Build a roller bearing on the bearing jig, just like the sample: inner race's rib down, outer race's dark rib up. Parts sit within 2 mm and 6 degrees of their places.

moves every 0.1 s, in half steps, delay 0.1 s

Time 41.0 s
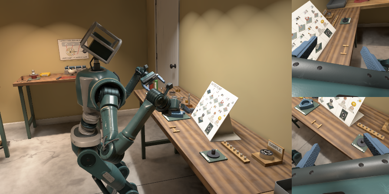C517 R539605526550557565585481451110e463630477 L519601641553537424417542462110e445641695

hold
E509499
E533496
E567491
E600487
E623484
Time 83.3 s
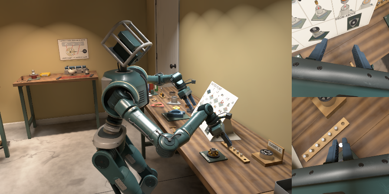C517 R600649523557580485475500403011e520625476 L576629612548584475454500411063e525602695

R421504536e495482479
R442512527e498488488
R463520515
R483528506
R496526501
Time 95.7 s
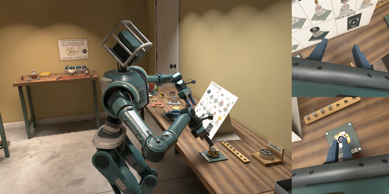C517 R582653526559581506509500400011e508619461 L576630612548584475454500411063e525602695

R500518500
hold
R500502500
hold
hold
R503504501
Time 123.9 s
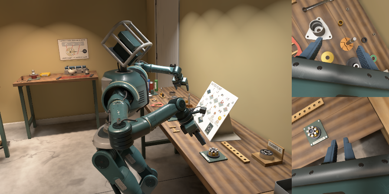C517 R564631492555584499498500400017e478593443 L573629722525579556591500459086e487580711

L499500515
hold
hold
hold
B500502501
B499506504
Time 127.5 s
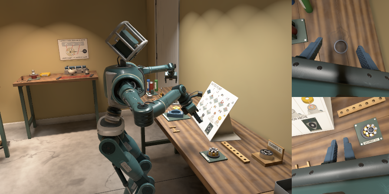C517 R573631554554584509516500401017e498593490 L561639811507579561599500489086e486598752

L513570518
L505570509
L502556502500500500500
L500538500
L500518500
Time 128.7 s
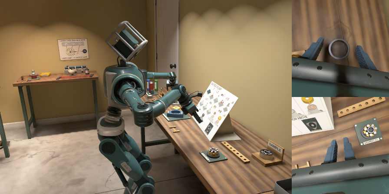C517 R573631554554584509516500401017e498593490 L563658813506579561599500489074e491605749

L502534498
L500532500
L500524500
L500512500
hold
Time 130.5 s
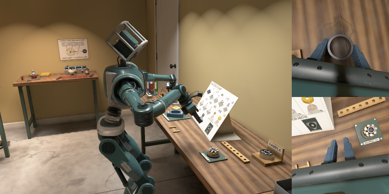C517 R573631554554584509516500401017e498593490 L563660813506579561599500489060e491605749

L501394496
L502392490500502500500
L505404469500508500500
L510422448500512500500
L515448423502518500500
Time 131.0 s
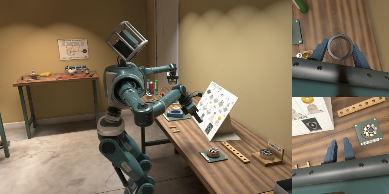C517 R573631554554584509516500401017e498593490 L564633808509579561599500485060e487597752

L520472402500524500500
L520490392500528500500
L522498390500528500500
L523504385498528500500
L523504385498528500500e502498500
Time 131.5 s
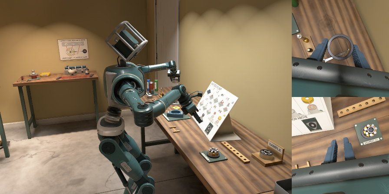C517 R573631554554584509516500401017e498593490 L569627781523578558593500463060e481595753

L521504386498528500500
L521502386498528500500
L523502385500528500500
L523502385500528500500
L521502386500528500500
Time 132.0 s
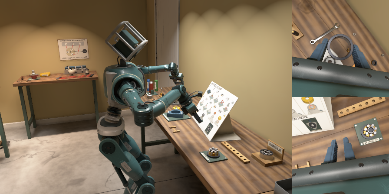C517 R573631554554584509516500401017e498593490 L574627750537578550580500440060e486598752

L521500386498528500500
L519500386498528500500
L519500386500528500500e553514476
L521500386500528500500
L521500386500528500500
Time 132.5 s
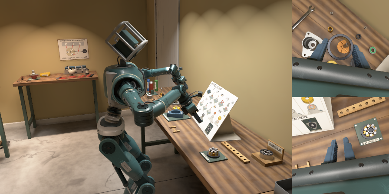C517 R573631554554584509516500401017e498593490 L579627718549578538561500421060e499603746

L519502386500528500500
L519500384500528500500
L519500386498528500500
L519500386498528500500
L519500386500528500500
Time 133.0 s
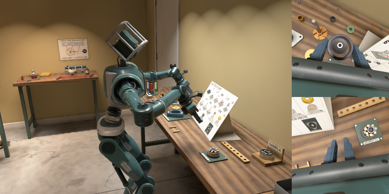C517 R573631554554584509516500401017e498593490 L584627687557579524539500408060e515608733

L517500384500528500500
L517498384500530500500
L517500386498528500500
L518500390498528500500
L515498399500526498500
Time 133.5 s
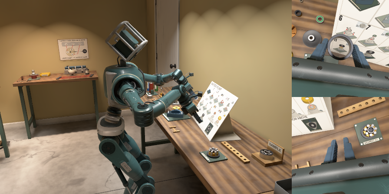C517 R573631554554584509516500401017e498593490 L588628656561579508513500401060e529609716

L511498424500518498500
L507500452498512500500
L503500479
hold
L500498500
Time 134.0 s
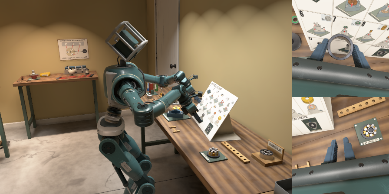C517 R573631554554584509516500401017e498593490 L590628641562579500500500400060e533609708

hold
B500499499
B499496492
B498491479
B497485465
B496480452
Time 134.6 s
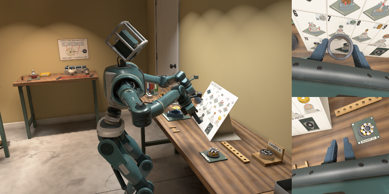C517 R570631547554584507512500401017e490593484 L591627633562579497496500400060e538609700

B495475441
B494472433
B493470428
B492470427
B492471429
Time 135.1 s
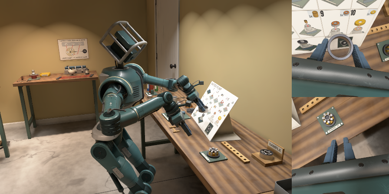C517 R547631507555584494488500401017e452593465 L587628586559579483472500404060e552609663

B493473435
B495476443
B496481454
B497487467
L500500503499500498500 B499493482
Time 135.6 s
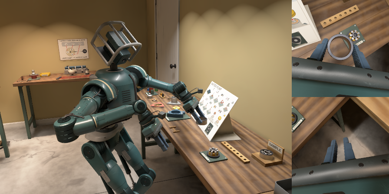C517 R517631478552584482467501406017e419593458 L574627546554579471453500412060e556609631

hold
hold
hold
hold
hold
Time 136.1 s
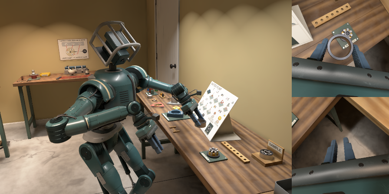C517 R515631476552584481465500406017e418593458 L573628543554578469451500413060e557609630

hold
hold
L503506495
L510516487
L520534474
L529548462
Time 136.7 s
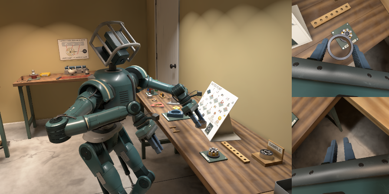C517 R515631476552584481465500406017e418593457 L575631540554578470451500413060e556610628

L535558454
L537562450500502500500
L536558451
L531552458
L520540474
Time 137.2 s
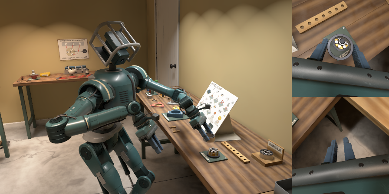C517 R515631476552584481465500406017e418593457 L584646528554579470450500413060e553615619

L509526488
L503512495
hold
hold
hold
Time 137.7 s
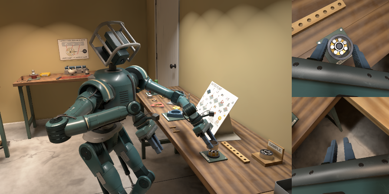C517 R515631476552584481465500406017e418593457 L586651525554578469450500413060e552616617

L500500500
L504504499
L506508498
L505510496
L503510498
L502510499
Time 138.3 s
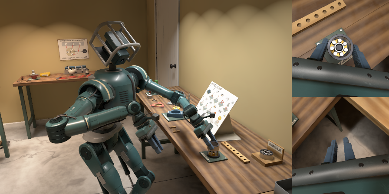C517 R515631476552584481465500406017e417593457 L587653525554578469450500413060e551617617

L500510500
L500510500
L500510500
L500510500
L500510500
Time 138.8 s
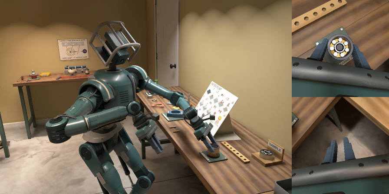C517 R515631476552584481465500406017e417593457 L587656524554578469450500413060e551618617

L500510500
L500510500
L500510500
L498512501
L498510501
